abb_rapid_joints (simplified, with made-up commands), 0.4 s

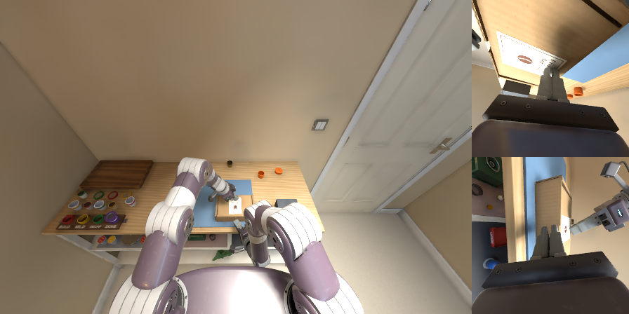R joints -28 55 74 69 0 -87 90, 404 -5 65, 82 44 -36, 32 17 93, 7. L joints -10 69 6 80 -112 -29 54, 542 0 92, 13 -48 -87, 96 27 0, 5. Torso joints 887. Base. Camera 26 0 908, 73 0 -69, 0 -100 0
T_ROB_R: MoveAbsJ [-28.3,55.0,73.8,69.5,0.2,-87.1,89.9], v10, fine, tool0;
T_ROB_R: g_MoveTo 6.9;
T_ROB_L: MoveAbsJ [-10.3,69.0,5.6,79.9,-111.8,-28.9,53.5], v10, fine, tool0;
T_ROB_L: g_MoveTo 4.6;
Set_torso [886.8];
Set_base [0.0,0.0,0.0];

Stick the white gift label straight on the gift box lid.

T_ROB_R: MoveAbsJ [-26.4,59.0,71.8,65.7,-1.7,-85.3,89.4], v50, fine, tool0;
T_ROB_R: g_MoveTo 8.4;
T_ROB_L: MoveAbsJ [-10.3,69.1,5.5,79.8,-111.7,-29.0,53.5], v10, fine, tool0;
T_ROB_L: g_MoveTo 7.3;
Set_base [-0.2,-0.2,0.0];
